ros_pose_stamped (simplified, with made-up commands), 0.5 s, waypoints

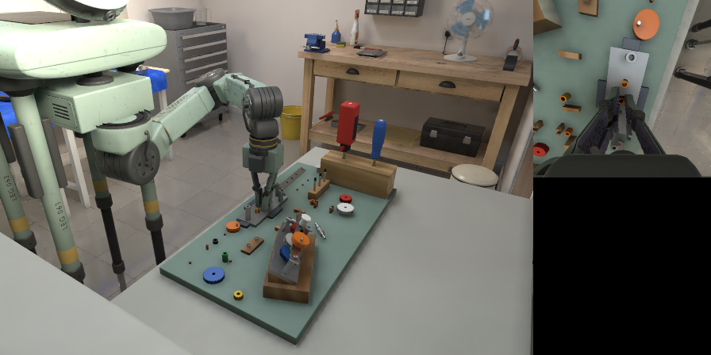R 510 151 894, 0 -1 -100, -99 -16 0, 8. Base. Camera 941 -519 1384, -47 75 -47, 84 54 1
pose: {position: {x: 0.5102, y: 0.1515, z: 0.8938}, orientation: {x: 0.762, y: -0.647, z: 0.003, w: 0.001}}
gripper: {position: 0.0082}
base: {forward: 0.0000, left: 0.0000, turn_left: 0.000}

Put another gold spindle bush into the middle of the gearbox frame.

pose: {position: {x: 0.5101, y: 0.1514, z: 0.8933}, orientation: {x: 0.762, y: -0.647, z: -0.001, w: 0.002}}
gripper: {position: 0.0233}
